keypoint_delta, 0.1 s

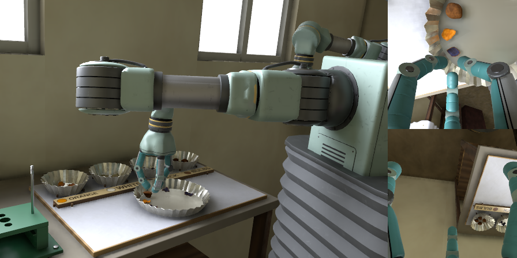R 346 209 1183, 0 100 0, -95 0 -32, 142, tips 0 -82 147, 71 41 147, -71 41 147. L -70 388 921, -4 100 -3, 66 5 75, 18, tips 0 17 147, 14 -8 147, -15 -8 146. Base. Camera 468, 2 24 97, 100 -9 0

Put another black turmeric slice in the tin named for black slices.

R500500500500500500500500500 L501500499504501503498501496t500500500i500500500m500500500 B500500500
